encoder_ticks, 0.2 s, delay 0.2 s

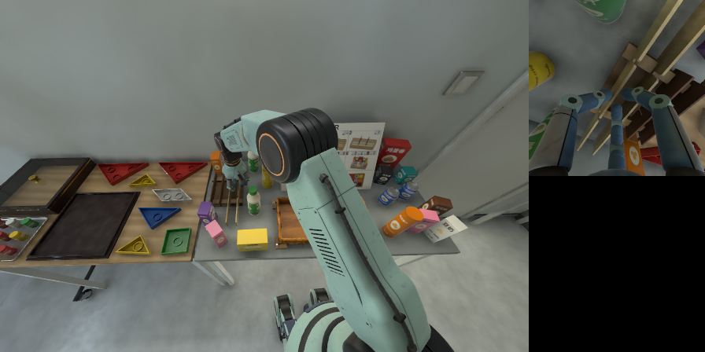R joints -25 43 78 -5 51 -56, 520 255 857, 0 0 -100, 11 99 0, 18, tips 0 -17 146, 15 8 147, -15 8 147. Torso joints 248. Base. Camera 49 199 1490, 62 -9 -78, -14 -99 0
1762,2535,2935,1993,2626,1411,18,0,-17,146,15,8,147,-15,8,147,248,0,0,2048

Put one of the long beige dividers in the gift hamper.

1763,2545,2938,1992,2613,1410,19,0,-17,147,16,8,147,-16,8,147,248,0,0,2048
